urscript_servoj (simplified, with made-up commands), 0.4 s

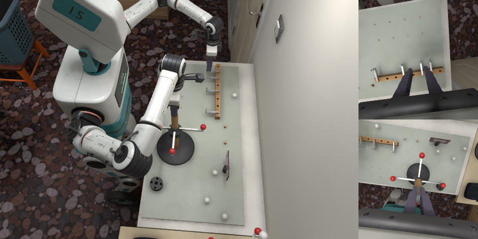R joints 127 32 -91 105 -55 99 -103, 357 -106 349, -1 0 -100, -2 -100 0, 11. L joints 102 51 -102 91 -83 88 39, 501 293 158, 0 1 -100, 2 100 1, 36. Torso joints 381. Base. Camera 414 -648 1235, -4 50 -87, 100 6 0
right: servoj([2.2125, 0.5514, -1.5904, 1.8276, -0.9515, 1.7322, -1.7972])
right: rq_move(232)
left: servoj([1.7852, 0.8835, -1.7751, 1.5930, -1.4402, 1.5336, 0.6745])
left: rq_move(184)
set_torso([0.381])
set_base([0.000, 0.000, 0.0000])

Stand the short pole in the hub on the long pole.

right: servoj([2.1887, 0.5671, -1.6272, 1.8863, -0.9845, 1.6725, -1.7846])
right: rq_move(255)
set_base([0.000, 0.000, 0.0003])
